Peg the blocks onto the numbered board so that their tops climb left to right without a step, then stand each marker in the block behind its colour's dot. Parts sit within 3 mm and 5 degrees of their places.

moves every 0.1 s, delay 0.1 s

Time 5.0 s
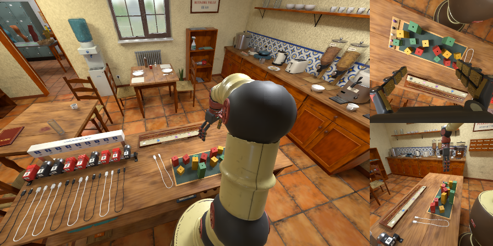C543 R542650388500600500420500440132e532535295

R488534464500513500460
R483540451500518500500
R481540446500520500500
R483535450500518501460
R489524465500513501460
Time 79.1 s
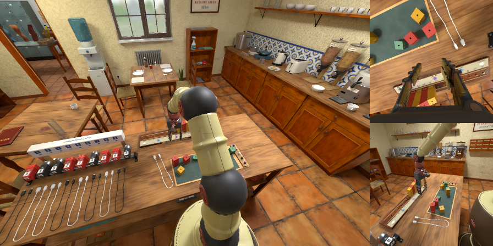C543 R485686407500600501400500498058e512554327

R498524453499470500500
R499518466499479500500
R499510479499487500500
R500504490499494500500
hold
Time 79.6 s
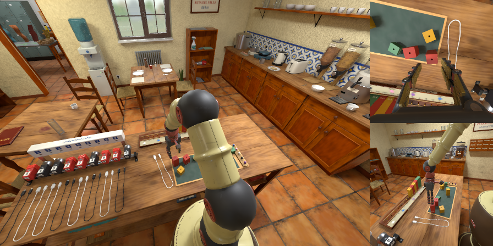C543 R484698386501600501413501451058e511552319

hold
hold
hold
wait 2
R501499500
hold
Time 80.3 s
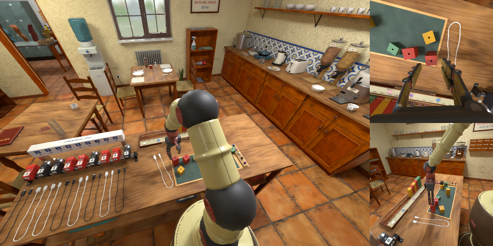C543 R484698385501600500413501450058e511552319

hold
hold
R501504499500499501500
R501511498
R501517498
R500520499
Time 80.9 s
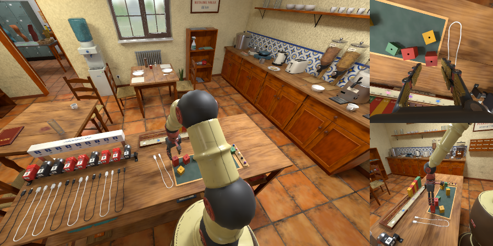C543 R484701385500600500414500450058e510553321

R500520500
R501517499
R501512498
R501507498
hold
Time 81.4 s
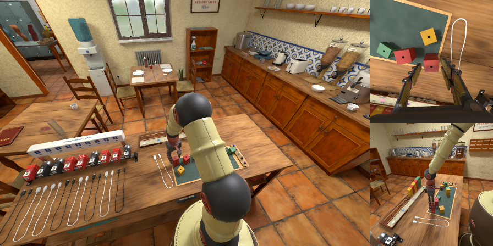C543 R484711385500600500414500449058e508559326

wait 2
R501499499500500500460
R501499499500500500460
R500499499500500500460
R500498500
hold
R501498499500500500460
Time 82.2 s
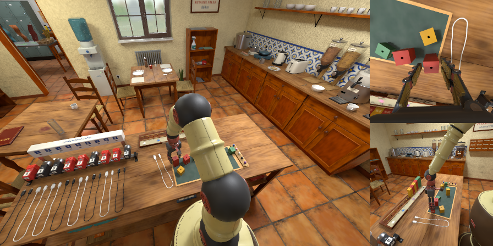C543 R484712385500600500414500449055e508559327

R501499499500500500460
R501499499500500500460
hold
hold
hold
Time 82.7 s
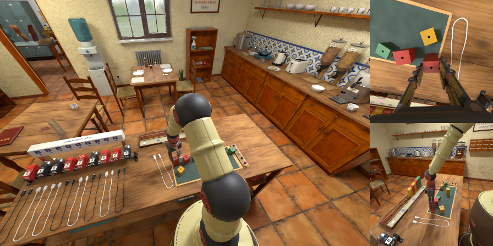C543 R484712385500600500414500449039e508559327

hold
R500495499
R499490501500499500500
R495482511501495500500
R489476523500489500500
R481476540500480500500
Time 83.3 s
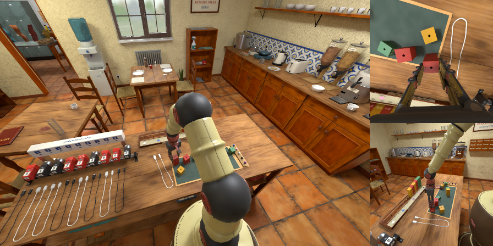C543 R483708387500600500415500447039e508558326

R476480556500473500500
R477486566500469500500
R481491569501467500500
R489495570502466501500
R497497570502466501500
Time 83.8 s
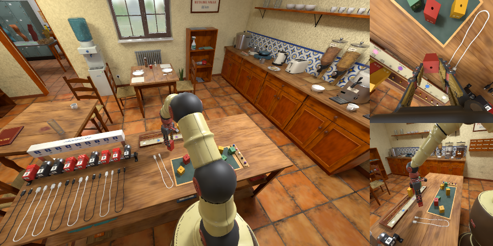C543 R473700416501600499451499413039e503567339

R505499570502467501500
R511501569502468501500
R514502561502471501500
R514504550502476500500
R510503532502484500500
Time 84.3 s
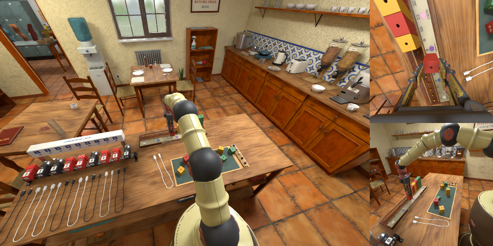C543 R475700453500600499509499400039e503589360

R506501516502492500500
R502498505502497500500
hold
hold
hold
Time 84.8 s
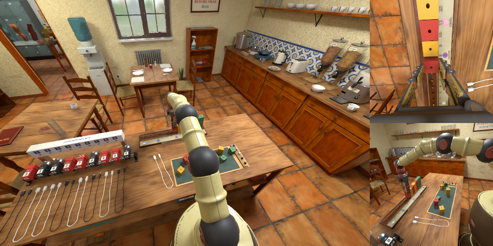C543 R478702463501600501525501403039e504597366

hold
hold
hold
hold
hold
R501499498
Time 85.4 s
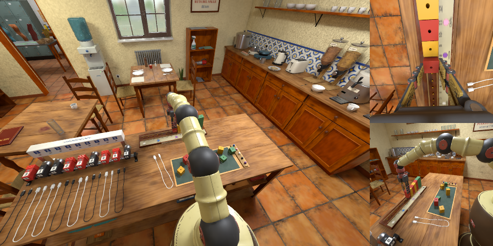C543 R478702463501600501525501403039e504597366

R502500498
R503502498
R502502499
R501502499
R500501498
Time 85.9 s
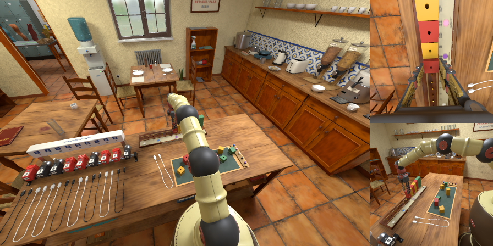C543 R479704463501600501524500403039e505598366

R500502498
R500503498
R500504498
R500505498
R500503498
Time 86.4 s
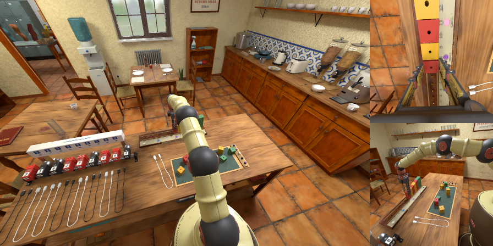C543 R479706463501600501524501403039e504599367

R500501498
hold
hold
R500499498500500500519
hold
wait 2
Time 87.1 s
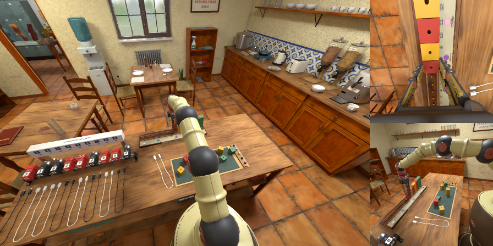C543 R479707463501600501525501403039e504600367

hold
hold
hold
hold
R500495498
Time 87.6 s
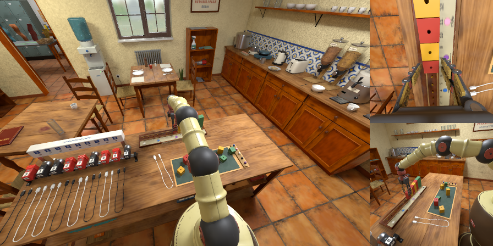C543 R479708463501600501525501403058e504600367

R500491498
R500482498
R501471497
R507463491500499500500
R517461481500497500500
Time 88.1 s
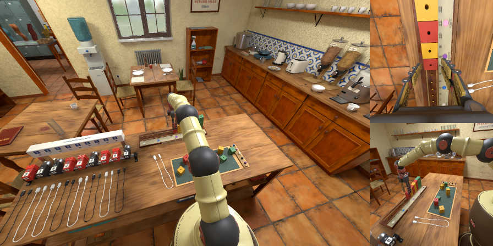C543 R480701462501600501525501403058e505596365

R530464469500495500500
R541468459500494500500
R547477451499493500500
R550485448499492500500
R550492448499492499500
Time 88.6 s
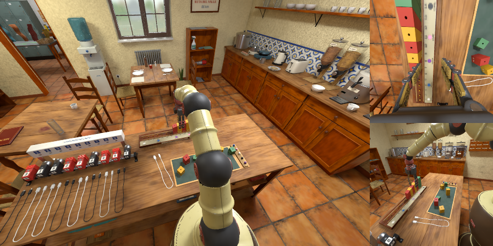C543 R496685446500600502533502406058e515571350

R550496448499492499500
R551500448498491499500
R551503448498491499500
R551509448499492499500
R551516447499492499500
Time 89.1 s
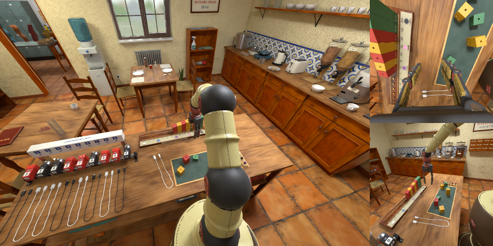C543 R523684419500600501548501412058e527555331

R551521447499492499500
R550525449499492499500
R546525453499492499500
R539522459499493499500
R529515470499495499500
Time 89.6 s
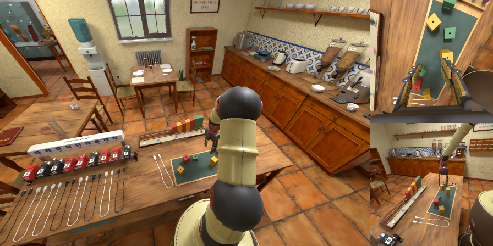C543 R549696392500600501560501420058e538551320

R518509481
R508504491499499499500
R502501496
hold
hold
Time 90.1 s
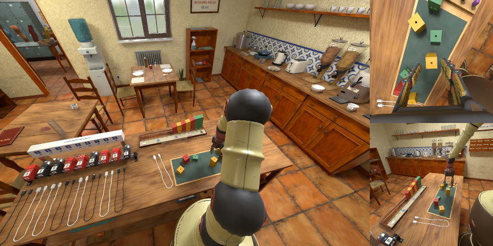C543 R557701384500600500564500423058e541551319

R501504499
R501511499
R501517499500500499500
R500520499
R499520499
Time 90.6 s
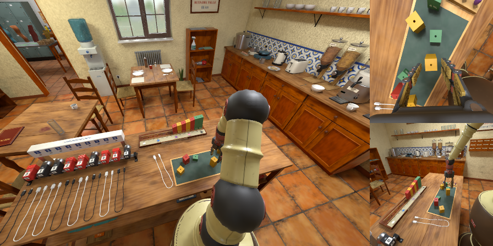C543 R558706384501600499564499423058e542554322

R500517498501500500500
R500511498
R500506498
R500502499
hold
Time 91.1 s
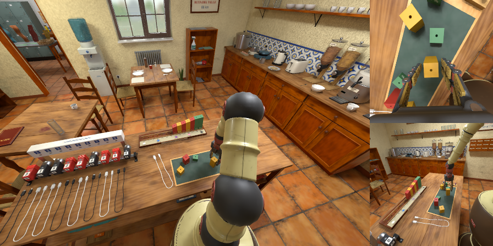C543 R557714383501600500564499423058e543558327

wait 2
R500498499500500500460
R500498499500500500460
R500498499500500500460
hold
R500499498500500500460
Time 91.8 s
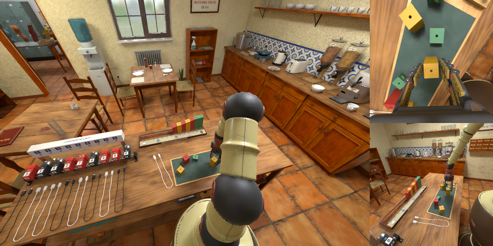C543 R558715384501600500564499423049e543559327

R500499498500500500460
R500499498500500500490
R500499498500500500490
R499499498500500500490
hold
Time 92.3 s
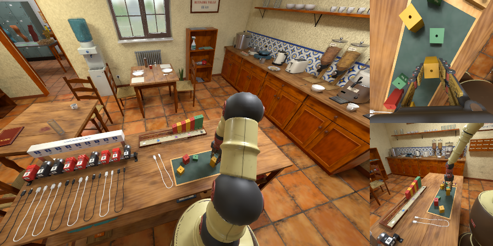C543 R558715384501600500564499423039e544559327

hold
R500499499
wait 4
R500493499
R499485500501501500500
R494472504501507500500
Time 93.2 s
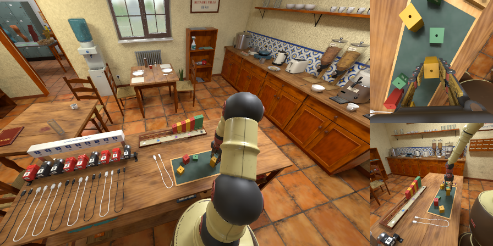C543 R558714383501600500564499423039e543558327

R487461508500514500500
R478454517499524500500
R470453525499533500500
R464453530500540501500
R462453532500543501500
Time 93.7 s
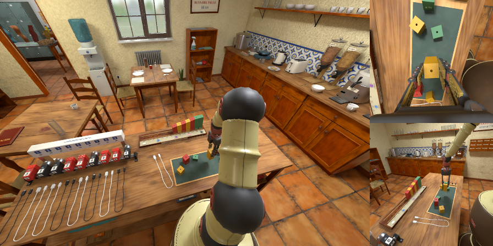C543 R549695391502600500535499406039e537550320

R461452532500544501500
R461452532500544501500
R461453532500544501500
R461456532500544501500
R461463532500544501500
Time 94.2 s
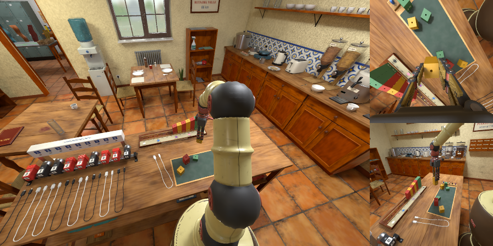C543 R529670408501600499456500410039e529547319

R461471532500544501500
R461481532500544500500
R461489531501544500500
R461495531501544501500
R461497531501543501500
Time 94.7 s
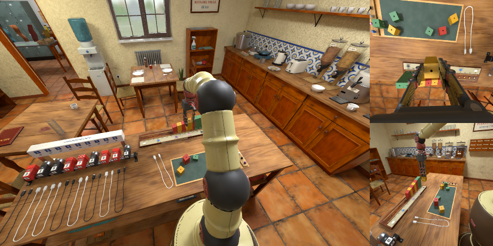C543 R508657426500600499404500471039e522551329

R461501531501543500500
R461506531501544500500
R462515530501544501500
R462524530502544501500
R463532530502543500500
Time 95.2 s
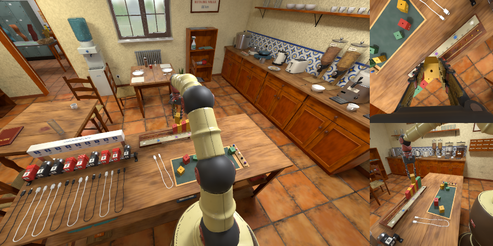C543 R488660443500600499413500550039e512564345

R464536529502541500500
R468539525501536501500
R475538520501529501500
R484538512502519501500
R492537505502510500500
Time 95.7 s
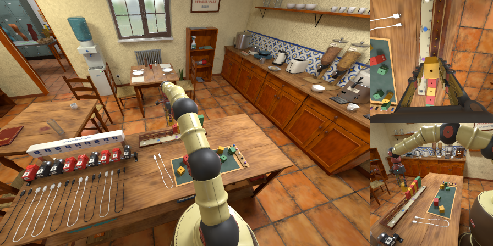C543 R471680458500600500466500594039e502586360

R497536500501504500500
R500534499
R501531499
R501524498
R500514498
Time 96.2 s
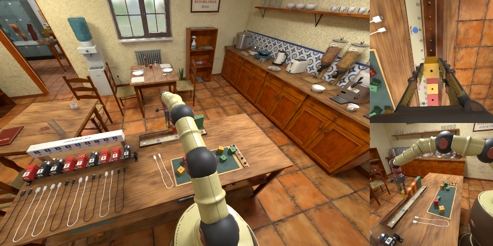C543 R468700460500600501475499597039e500596364

R500505498
R500500498
hold
hold
hold
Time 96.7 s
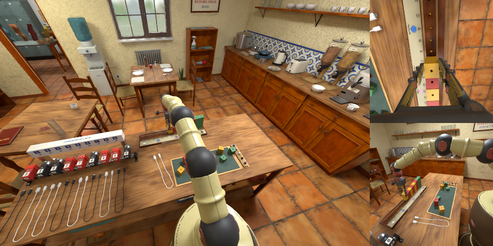C543 R468704460500600501475499597039e499598365

R502499499501501500500
R503500499
R503502498
R502503498
R501503498
R500502499
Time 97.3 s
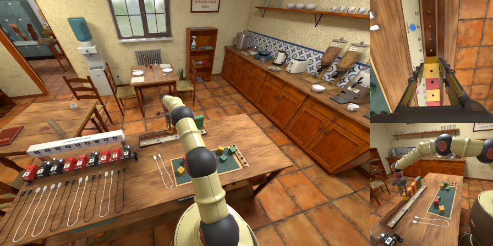C543 R469706460500600502475498597039e500599365

R500502499
R500503498
R500504498
R500505498
R500503498
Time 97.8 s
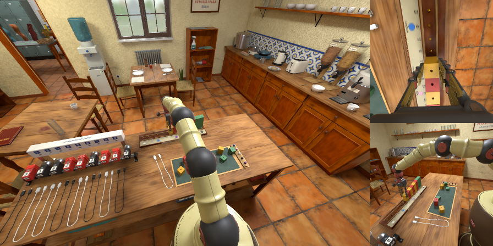C543 R469709460500600502475498597039e500600366

R500501498
hold
hold
R501500498500500500519
hold
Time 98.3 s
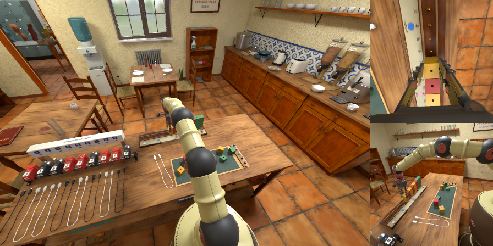C543 R469710461500600502475498597039e499601366

hold
hold
hold
R500499498
hold
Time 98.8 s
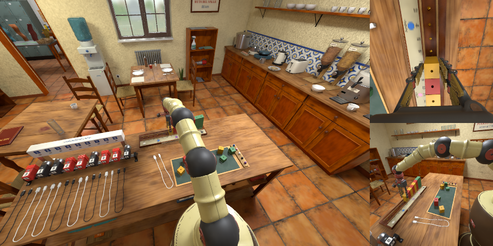C543 R470711460500600502475499597050e500601366

hold
R500494498
R500489498
R500478498
R501465497
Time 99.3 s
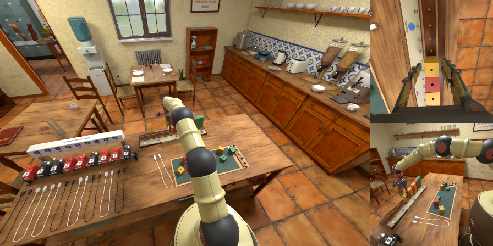C543 R470708460500600502475498597058e500600365

R504457490501498500500
R511457477500497500500
R518464462499495500500
R523472452499494500500
R526482444499493499500
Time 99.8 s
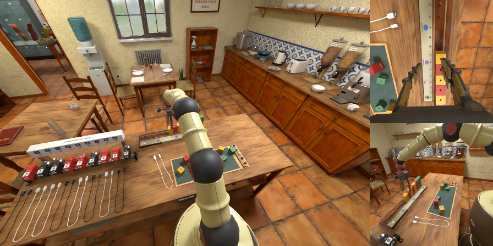C543 R475689449500600502470498595058e504581356

R529490439499492499500
R531498435498491499500
R532506434498492500500
R532514435498492500500
R531524436498492499500
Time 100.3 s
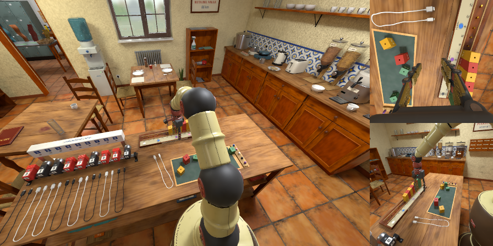C543 R491688417499600502456498590058e513559335

R529529440498492499500
R525529448498493499500
R520523460499495499500
R513515474499497499500
R506507486499498500500
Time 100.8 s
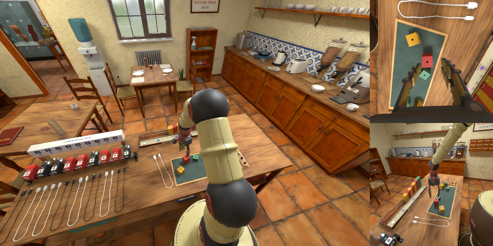C543 R503702391500600501445499584058e518554323

R502502495
hold
hold
hold
R500504498
R499510498500500499500
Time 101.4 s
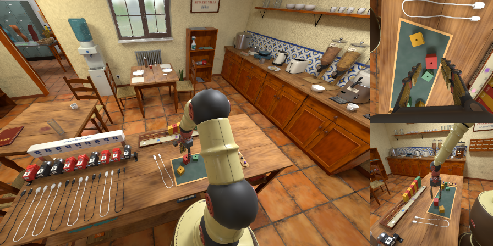C543 R504703388500600500444500583058e519554323

R499517499
R500520500
R501520499
R500516499
R500512498
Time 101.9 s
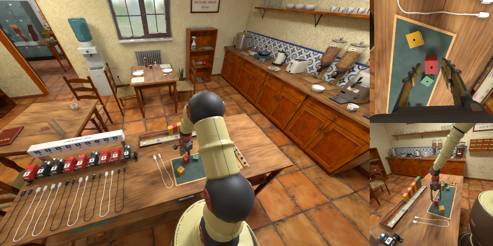C543 R504713388501600499444501583058e517559328

R500507498
hold
hold
hold
R500499499500500500460
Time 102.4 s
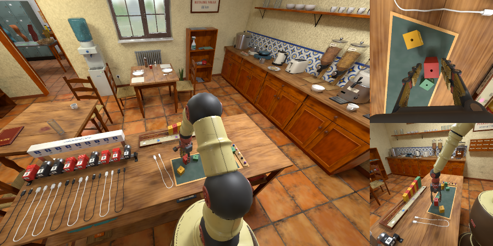C543 R504717388501600500444501583058e517561331

R500499499500500500460
R500498499500500500460
hold
R501498499500500500460
R501499499500500500460
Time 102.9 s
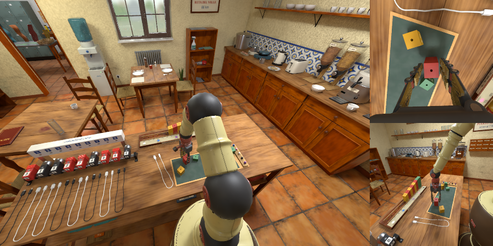C543 R504717388501600500444501583046e517561331

R500499499500500500460
R500499499500500500490
R500499499500500500490
R500499499500500500490
hold
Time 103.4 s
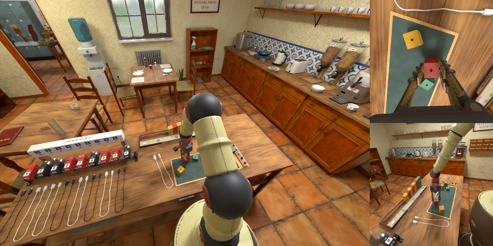C543 R504717388501600499444501583039e517561331

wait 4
R500496499
R498491499
R490484502501501500500
R478479507501502500500
R460477515500504500500
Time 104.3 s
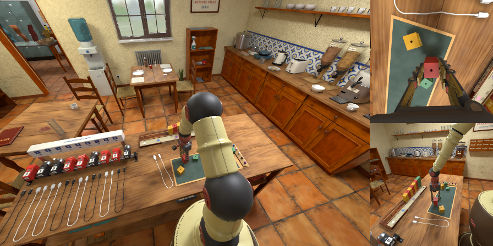C543 R501713389501600500445500584039e516560329

R445479522500506500500
R437484530500507500500
R438488536500507501500
R445492543500507501500
R455496549501508501500
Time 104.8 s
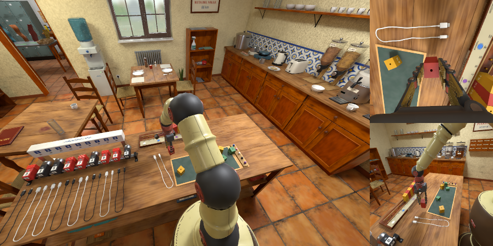C543 R472704405502600499455502589039e504563333

R467498557501508501500
R477498563501508502500
R487499568501507502500
R495501568502507501500
R501503562502506500500
